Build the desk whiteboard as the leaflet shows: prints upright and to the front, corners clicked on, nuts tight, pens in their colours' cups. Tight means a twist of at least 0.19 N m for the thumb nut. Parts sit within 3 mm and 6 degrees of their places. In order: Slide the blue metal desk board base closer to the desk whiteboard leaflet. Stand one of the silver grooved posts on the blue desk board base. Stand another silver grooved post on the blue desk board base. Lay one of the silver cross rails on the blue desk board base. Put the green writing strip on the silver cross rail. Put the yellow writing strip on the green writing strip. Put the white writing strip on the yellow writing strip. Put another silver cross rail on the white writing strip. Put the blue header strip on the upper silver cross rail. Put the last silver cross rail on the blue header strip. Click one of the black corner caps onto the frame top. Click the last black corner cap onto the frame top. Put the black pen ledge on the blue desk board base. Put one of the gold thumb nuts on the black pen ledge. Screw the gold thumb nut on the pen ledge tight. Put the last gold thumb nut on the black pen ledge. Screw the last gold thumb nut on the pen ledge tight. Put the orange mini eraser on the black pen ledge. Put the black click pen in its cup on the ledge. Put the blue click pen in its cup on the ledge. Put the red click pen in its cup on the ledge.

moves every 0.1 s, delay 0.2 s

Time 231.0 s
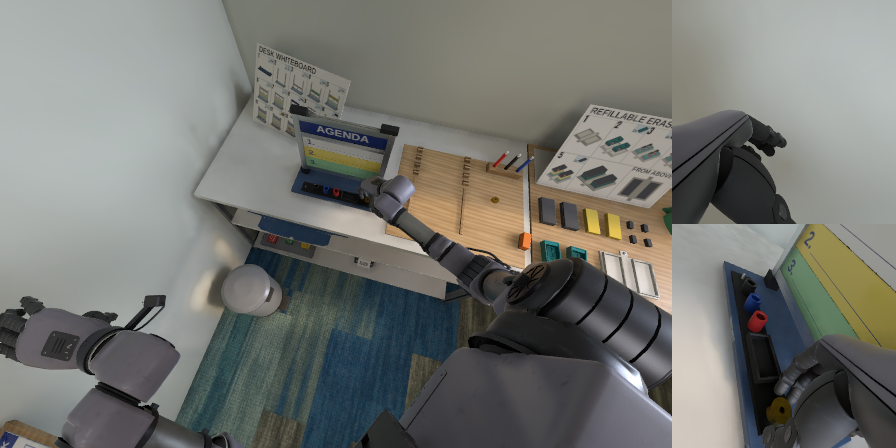C566 R529707366501600500430501571030t515524624i522569626m505569625r489540566l473537559e588643282 L381617257434571526572569492096t515512623i526395624m505394625r484394622l460398603e462650184

R499498501500472502500t500504500i500495500m500495500
R500499500499486501500t500499500i500498500m500499500
R500500500499494501500t501509498i500495498m500497498r500500499l500500499
R500500501499509500500t502521493i499490496m500492496r500500497l500500498
R500500501499531500500t503528490i499486495m500488495l500500497
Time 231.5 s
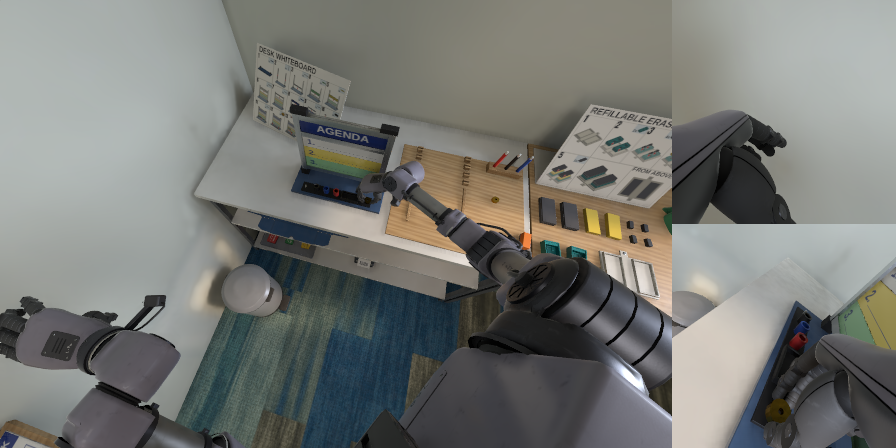C566 R529707366500600501406500533022t515526624i522563626m505563625r489540566l473537559e590638291 L381617257434571526572569492096t515512623i526395624m505394625r484394622l460398603e462650184

R499500500500545500500m500490496r500500497
R499500501501552500500t503527490i499485495m500489496r500500497l500500498
R499500501501553500500t503525491l500500498
R500500501501555500500t503523492i499487496m500491497r500500497l500500498
R500500501500559499500t503521493i499489496m500492496l500500498
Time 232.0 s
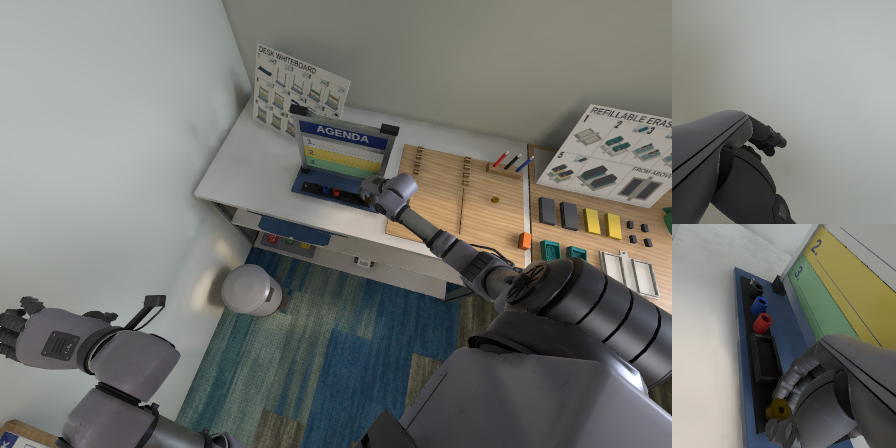C566 R529707366500600499454501589017t514529624i522562625m505561624r489541561l473537556e584646278 L381617257434571526572569492096t515512623i526395624m505394625r484394622l460398603e462650184

R500500501500561499500t503519494i499490497m500493497r500501497l500501498
R500500501501562499500t503516495i499491497m500494498r500501497l500501498
R500500500501561498500m500495498l500501498
R500500500500562498500t503515496i499492498r500501498
R500500500499562499500l500501499
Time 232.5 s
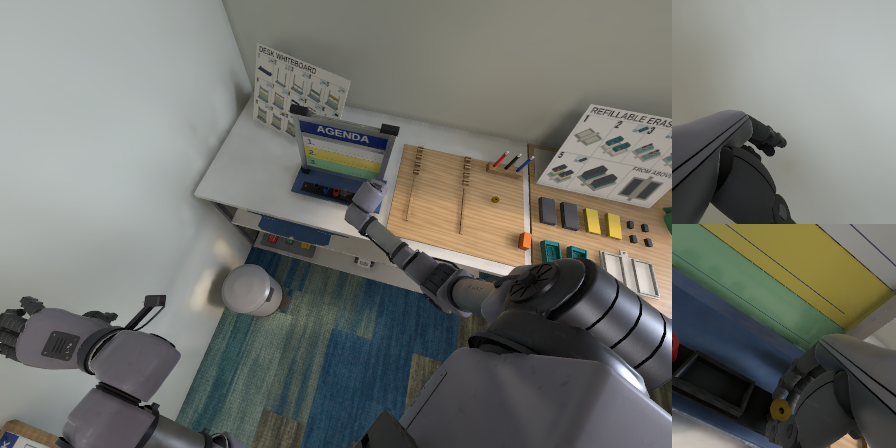C566 R529707366499600500558501582018t514529624i522562625m505562624r488541557l473538553e559649277 L381617257434571526571569492096t515512623i526395624m505394625r484394622l460398603e462650184

R500499500499560499500t503514496r500501499l500501499
R500499499499546499500
R500499499499526499500t502512497i499493498m500496499l500501499
R500500499499511499500t501505499i500497499m500498499l500501500
R500500500t499500500i500500499m500500499l500500501
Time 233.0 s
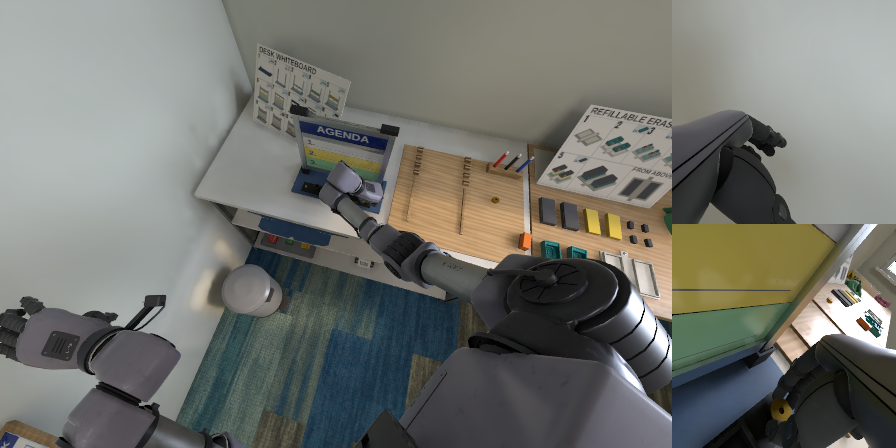C566 R529707366500600501600500508018t515529624i522562626m505562624r488543556l472540551e540640292 L381617257434571526571569492096t515512623i526395624m505394625r484394622l460398603e462650184

R500500500499502500500t500499500i500501500m500501500l500499501
hold
Rt500499500i500501500m500501500
Rt500498500i500502500m500502500
Rt501494500i501507500m500507500r500499502l500499501
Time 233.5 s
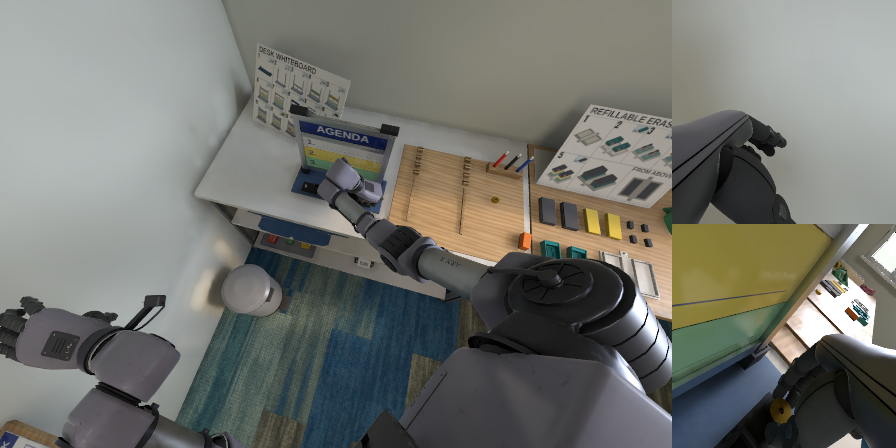C566 R529707366500600500600500503023t514527624i522564626m505564625r488543556l472539552e538639294 L381617257434571526572569492096t515512623i526395624m505394625r484394622l460398603e462650184

Rt501495500i501507500r500499505l500499504
Rt501498500r500499506l500499505
R501499500i500501500r500499505l500499505
Rr500499505l500500504
Rm500500501r500499504
hold
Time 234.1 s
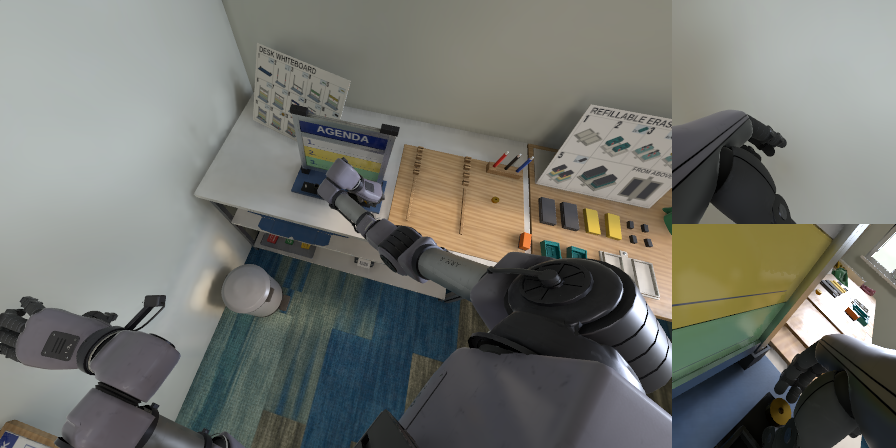C566 R529707366500600500600500503034t515522624i523571626m505570625r488541561l473538557e538639294 L381617257434571526572569492096t515512623i526395624m505394625r484394622l460398603e462650184

Rr500500502
R500500500500491500500r500500501
R499501500500468500500
R499502499500448500500
R500501498500441500500
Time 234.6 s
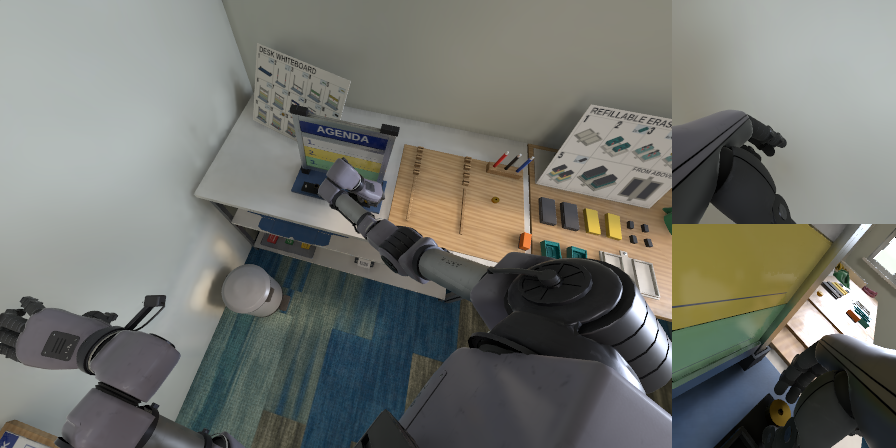C566 R529707366500600500600500508033t515523624i523571626m505571626r489540566l473538559e539640293 L381617257434571526572569492096t515512623i526395624m505394625r484394622l460398603e462650184

R501500500501439501500
R500499501501440501500
R500500500500439501500
R500500500500439501500
R500499500501439501500
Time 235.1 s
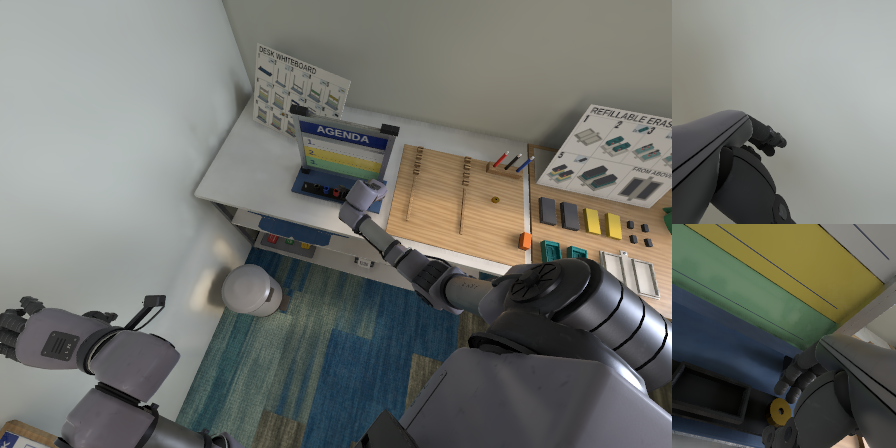C566 R529707366501600499534501594033t515523624i523571626m505571626r489540566l473538559e567650274 L381617257434571526572569492096t515512623i526395624m505394625r484394622l460398603e462650184

R500499500500442501500
R500499500500445502500t500502501i500497500m500497500
R499498501500446502500t500504501i499494500m500494500
R500499500499449501500t500505500i499494500
R499499500499460502500t500507500i499494500m500494500
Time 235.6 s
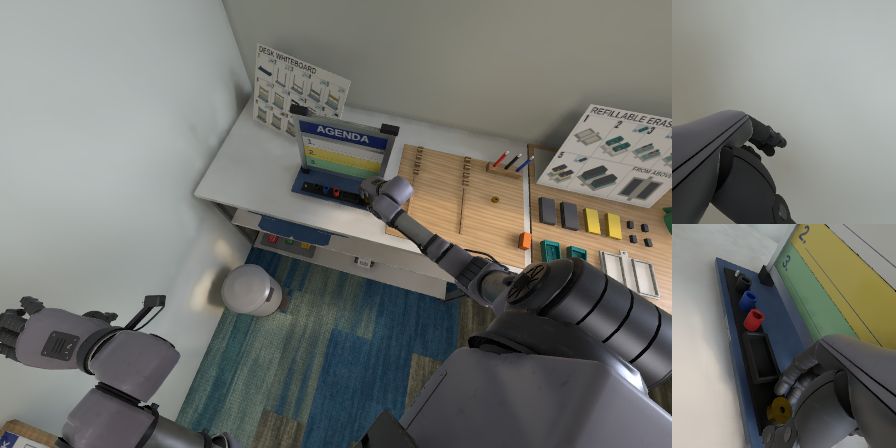C566 R529707366501600500434501575031t515523625i522569626m505569626r489540566l473538559e588642282 L381617257434571526572569492096t515512623i526395624m505394625r484394622l460398603e462650184

R499498501499476502500t500507498i500496499m500497499
R500499500499488501500t501516495i499493497m500493497r500500498l500500498
Rt502522492i499490496m500491495r500500497
R500499501500514500500l500500497
R499499501500535500500t502523492i499489497m500490496r500500497
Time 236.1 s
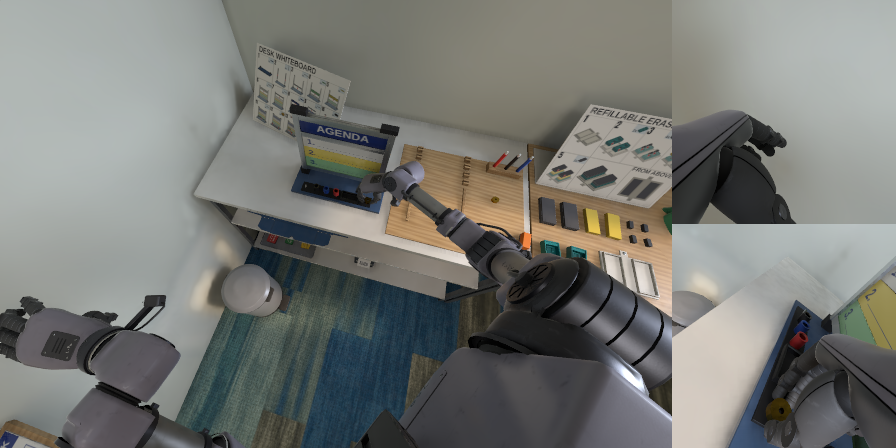C566 R529707366501600500406500533019t515529624i522563625m505563625r489540566l473538559e590638291 L381617257434571526572569492096t515512623i526395624m505394625r484394622l460398603e462650184

R499499501500547500500t502524491i499488496r500500497l500500498
R499499501501552500500t502523492l500500498
R500499502501554500500t502522492i499489496r500500497l500500498
R500499502501557500500t502521493m500491496l500501498
R500499502501560499500t503519494i499490497m500492497r500501497l500501498
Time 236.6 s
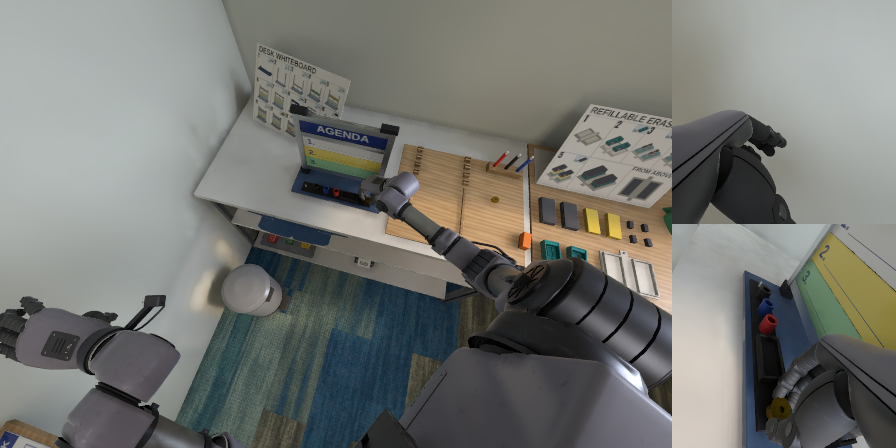C566 R529707366500600499441501581017t515530624i522563625m505562625r489540561l473538555e587644280 L381617257434571526572569492096t515512623i526395624m505394625r484394622l460398603e462650184

R500499502501561499500t503518494i499491497l500501498
R501499501501562499500m500493497r500501498l500501498
R501499501500562498500t503517495i499492498r500501498
R501499501500562498500l500501499
R501499501500562498500r500501499
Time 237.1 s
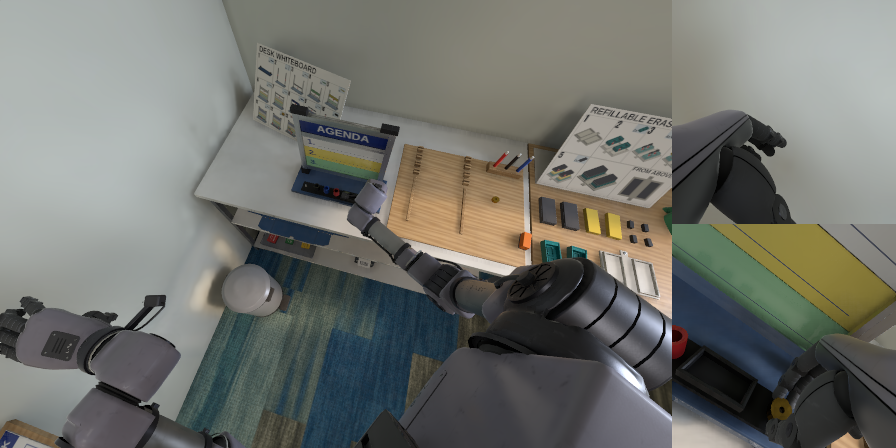C566 R529707366498600500552501586018t515530624i522563625m505562625r488541557l472540552e558649277 L381617257434571526571569492096t515512623i526395624m505394625r484394622l460398603e462650184

R501499500499558499500
R501498500499543499500m500494498r500501500
R501498500499523499500t502512496i500494498m500495498
R501499499499510499500t501504499i500498499m500498499
R501499500499499499500t500499500i500501500m500500499r500499500
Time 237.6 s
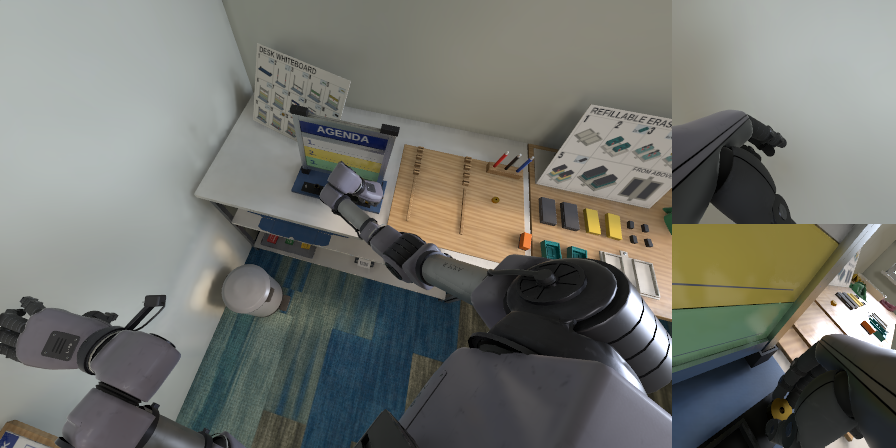C566 R529707366499600501600501509018t515530624i522563625m505563625r488543556l472540551e539640293 L381617257434571526571569492096t515512623i526395624m505394625r484394622l460398603e462650184

R500499500500476500500m500501500
R500500500500453500500i500501500m500501500
R501501498500442500500t500499500i500501500
R501501499500440500500t500498500i500503500m500503500
R500500500500440500500t500494500i501506500m500506500r500499503l500499502
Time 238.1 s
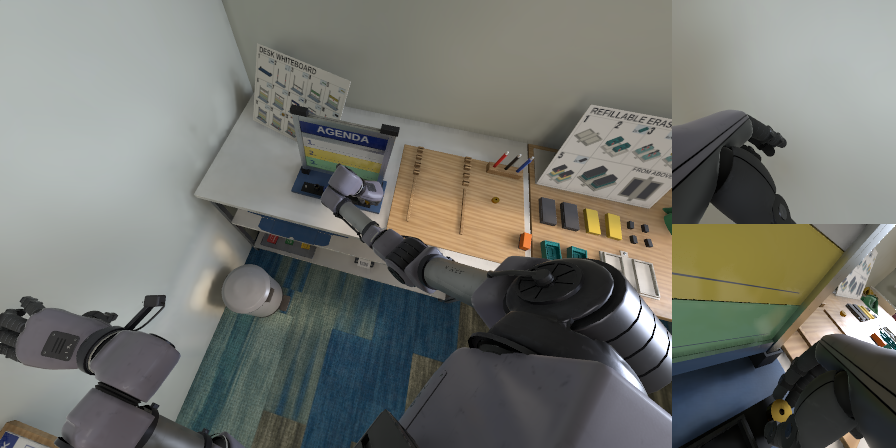C566 R529707367500600500593500538022t515527624i522564625m505564625r488542556l472540551e545645286 L381617257434571526572569492096t515512623i526395624m505394625r484394622l460398603e462650184

R500500500500439500500r500499505l500499504
R500500500500438501500t500497500r500498506l500499504
R500500500500439501500r500499506l500499505
R500499500500440502500t500501500r500499505l500499504
R500499500500444502500t500502500i500499500r500500504l500499504
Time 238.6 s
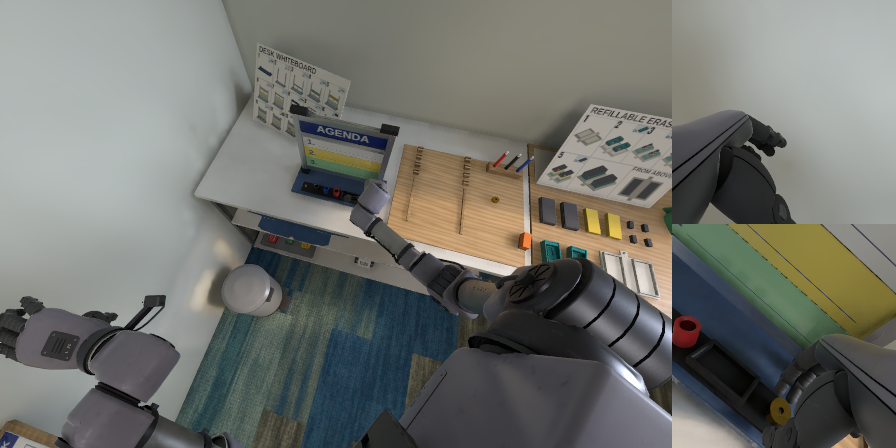C566 R529707366501600499496501600033t515522624i523570625m505570625r489540561l473539555e576649274 L381617257434571526572569492096t515512623i526395624m505394625r484394622l460398603e462650184

R500499500500445502500t500506500i500496500m500496500l500499502
R500500500499448501500i500495500
R500499501499456501500t500505500i500495500m500496500
R500498501499471502500t500504500i500495500m500496500
R500499500499485502500t500499500m500496501
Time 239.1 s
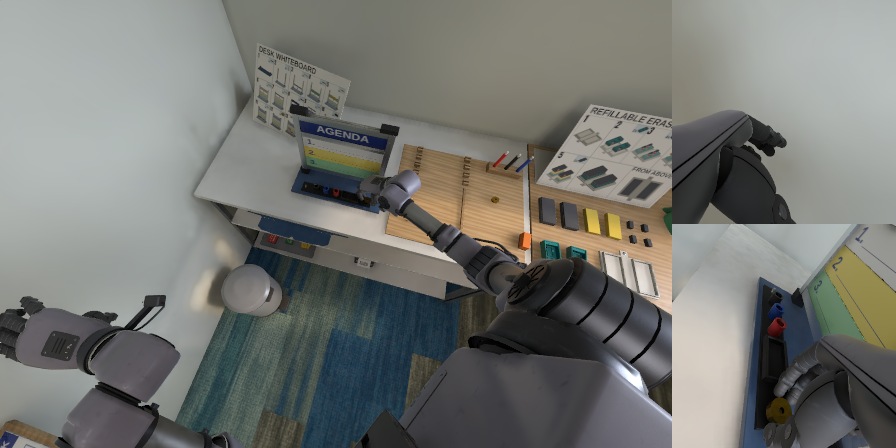C566 R529707366502600500414501551025t515527624i522566625m505567625r489540566l473538559e590639288 L381617257434571526572569492096t515512623i526395624m505394625r484394622l460398603e462650184

R500500500499494501500t500505499m500499500
R499500500499507500500t501519494i499492497m500494497r500500498l500500498
R500500500500528500500t503531488i499487495m500489494r500500497
R500500500500545500500i499487495l500500497
R499499501500552500500t504527490i499486495m500490496r500500497
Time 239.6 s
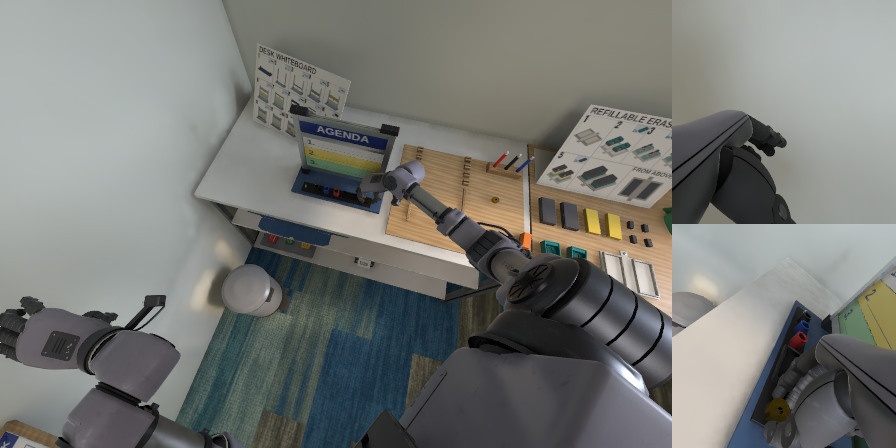C566 R529707366501600500409501541019t515529624i522563625m505562624r489540565l473538558e590639288 L381618257434571526572569492096t515512623i526395624m505394625r484394622l460398603e462650184

R499499502501553500500t504525491r500500497l500500498
R499500502501556500500t504525491l500500498
R500500502501559499500t504523492i499488496m500492497r500500497l500500498
R500499501501562499500t504521493i499489497l500501498
R500499501501561499500t504520494i499490497m500494498r500501497l500501498
